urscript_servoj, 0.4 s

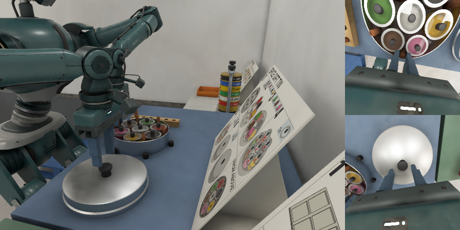R joints 97 58 -98 115 -87 88 -124, 407 -244 91, -1 0 -100, 1 -100 0, 45. L joints 110 12 -111 117 101 -66 99, 315 -3 68, 0 0 -100, -1 -100 0, 18. Torso joints 377. Base. Camera 676 -642 365, -24 90 -36, 97 26 0
servoj([1.6989, 1.0199, -1.7023, 2.0146, -1.5129, 1.5281, -2.1622]) # right
rq_move(150) # right
servoj([1.9235, 0.2030, -1.9410, 2.0441, 1.7653, -1.1606, 1.7284]) # left
rq_move(212) # left
set_torso([0.377])
set_base([0.000, 0.000, 0.0000])

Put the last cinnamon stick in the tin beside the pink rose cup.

servoj([1.6975, 1.0189, -1.7033, 2.0143, -1.5146, 1.5266, -2.1616]) # right
servoj([1.9838, 0.2809, -1.9130, 2.0932, 1.8252, -1.1930, 1.6880]) # left
set_torso([0.378])
